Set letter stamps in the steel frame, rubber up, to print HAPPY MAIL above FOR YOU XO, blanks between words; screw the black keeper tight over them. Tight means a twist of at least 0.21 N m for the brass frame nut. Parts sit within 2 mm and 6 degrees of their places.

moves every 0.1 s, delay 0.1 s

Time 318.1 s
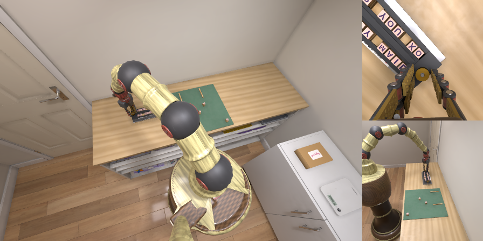C561 R415742398501600500460500408034e468599343

R502498500500451500500
R502498500500445500500
R501498500500444500500
R502498500500444500500
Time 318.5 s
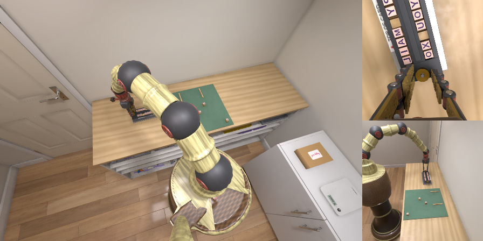C561 R415742398500600500515500401034e468599343

R501498500500444500500
R502498500500444500500
R501498500500444500500
R502498500500444500500
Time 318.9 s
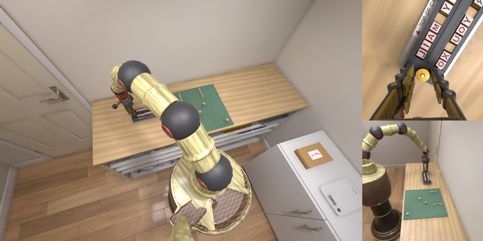C561 R415742398500600501580501440034e468598343

R501498500500444500500
R502497500500444500500
R501497500500445500500
R501498500500445500500
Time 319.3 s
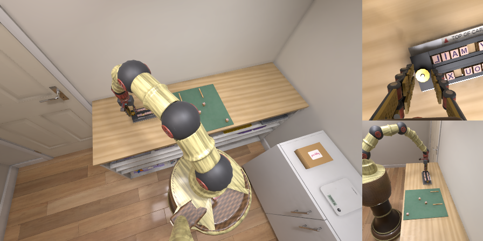C561 R415742398500600501599500514034e468598343

R501499500500444499500
R502499500500444499500
R501498499500444500500
R501498499499444500500
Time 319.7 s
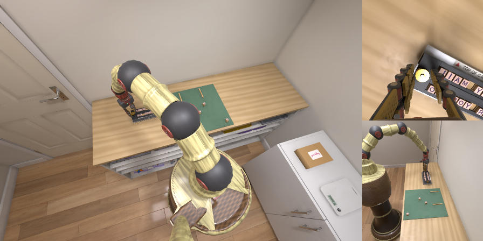C561 R415742398500600501562499579034e468598343

R502497500500444500500
R502498500500444500500
R501498500500444500500
R501498499500444500500
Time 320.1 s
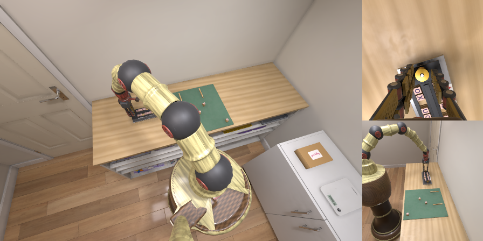C561 R415742398499600501489499599034e468598343

R501498499500445500500
R502498499500445500500
R501498500500456500500
R501498500500476500500
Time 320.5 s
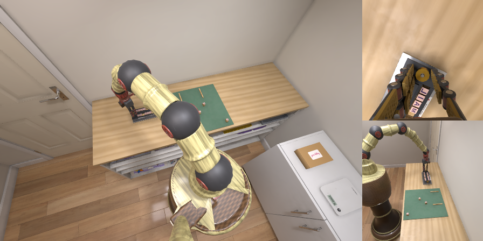C561 R415742398499600501423499563034e468598343

hold
hold
hold
R502498500500500500482
hold
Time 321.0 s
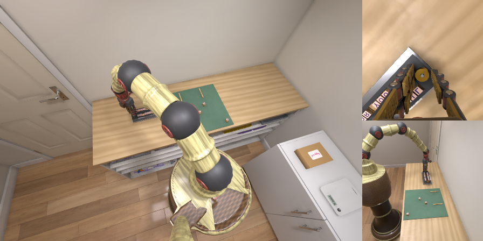C561 R415742398500600500411499546034e468598343

hold
hold
R501498499
hold
hold
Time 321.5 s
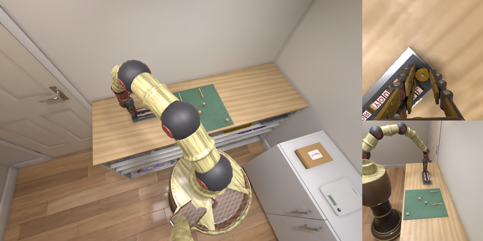C561 R415742398500600500411500546026e468598343

hold
hold
R501498500
R501498500500512501500
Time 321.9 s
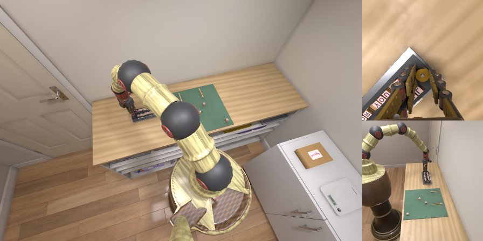C561 R415742398500600500411500546025e468598343

R501498500500534501500
R501498500500551501500
R501498500500558501500
R501498500501559501500
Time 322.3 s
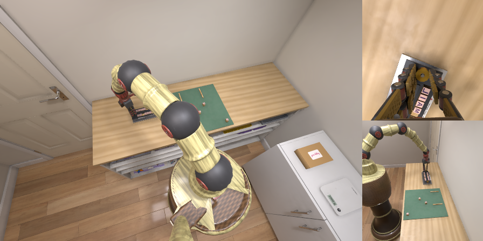C561 R415742398500600500443500582025e468598343

R501498500501559500500
R502498500501558500500
R502498500501558501500
R502498500501559501500
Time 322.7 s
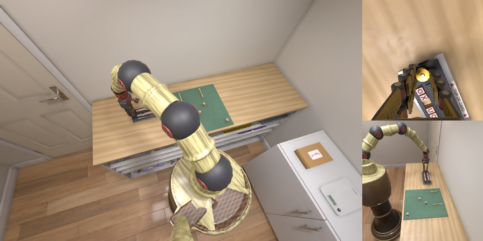C561 R415742398500600500520500598025e468598343

R502498500501559500500
R502498500500559500500
R502498500500558500500
R502498499500558500500
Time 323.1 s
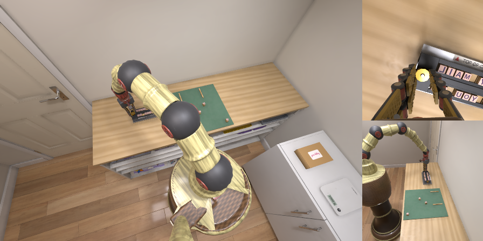C561 R415742398500600501585500552025e468598343

R502498499501559500500
R502498499501559500500
R502498499500559500500
R502498499500549500500
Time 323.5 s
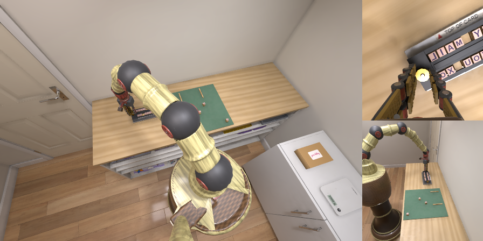C561 R415742398500600501597500474025e468598343

R502498499500533500500
R502498499500520500500
R502498499500515500500
R502498499500514500500
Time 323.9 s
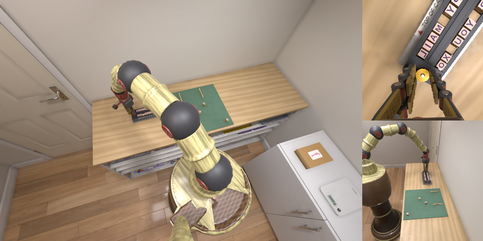C561 R415742398500600501576500435025e468598343

R502498499500514500500
R502498499500515500500
R502498499500515500500
R502498499501515500500
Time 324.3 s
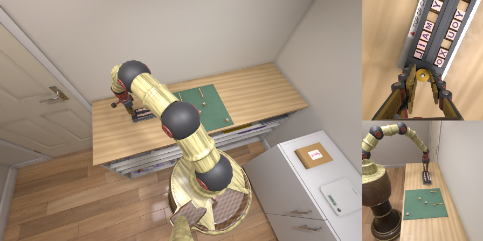C561 R415742398500600500562500421025e468598343

R502498499501515500500
R502498499500513500500
R502498499500509501500
R502498499500507501500
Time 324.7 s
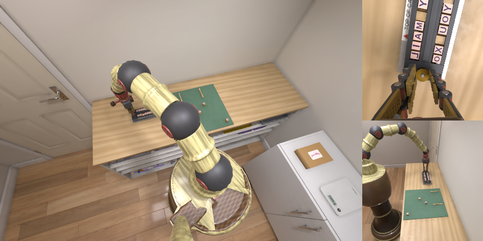C561 R415742398501600501547500412025e468598343

R502498499500506500500
R502498499500499500500
hold
hold
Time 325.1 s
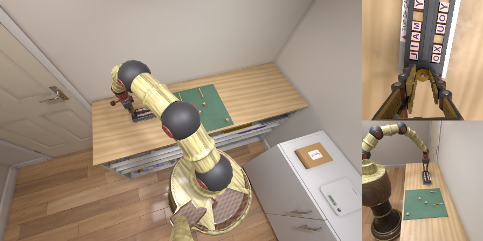C561 R416742398500600501545501411025e468598343

hold
hold
R501498499500499500512
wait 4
R501498500500499500500
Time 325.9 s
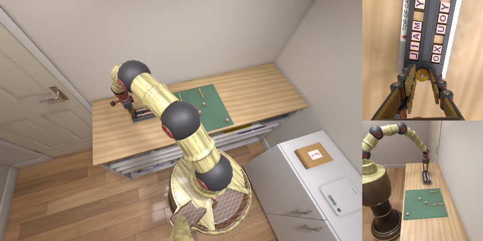C561 R415742398500600501545501411030e468598343

hold
hold
R502495500
R502487500
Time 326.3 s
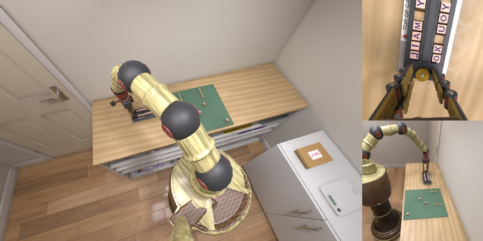C561 R415742398500600501546501411037e468598343

R502475500500500500540
R502461500500502500540
R503450500500504500540
R505441501500506500540
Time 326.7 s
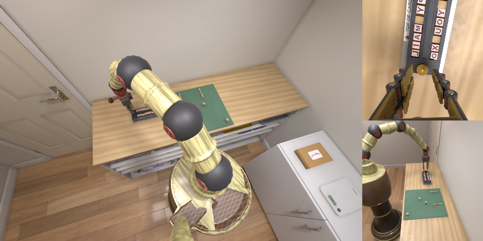C561 R416731398500600501544501410037e470592341

R510441502499507500540
R517449505499507500540
R522464507499507500540
R524482507499507499540
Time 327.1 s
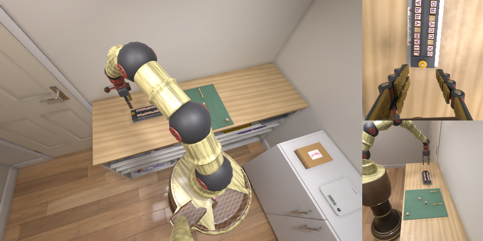C561 R420710400499600501536501407058e476578337

R522494506499505499540
R517499504499502499539
R511499503
R506498500
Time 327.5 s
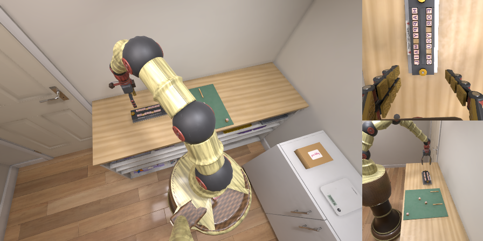C561 R427708402500600500531500405093e481574337

R503498499
hold
hold
hold
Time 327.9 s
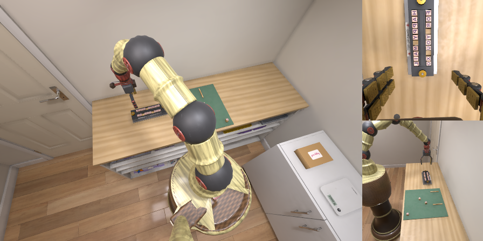C561 R428708402500600500531500405110e481574337

hold
hold
hold
hold
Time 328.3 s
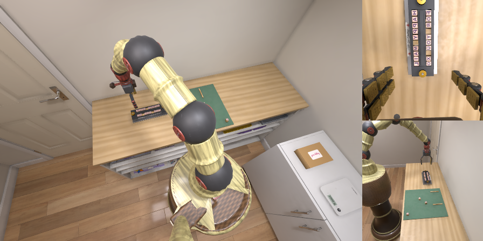C561 R428708402500600500531500405110e481574337

hold
hold
hold
hold
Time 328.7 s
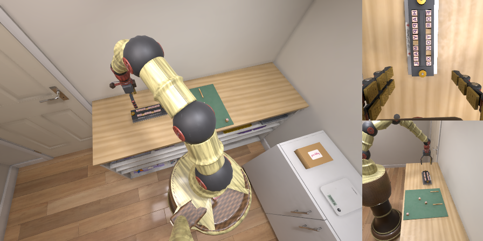C561 R428708402500600500531500405110e481574337

done
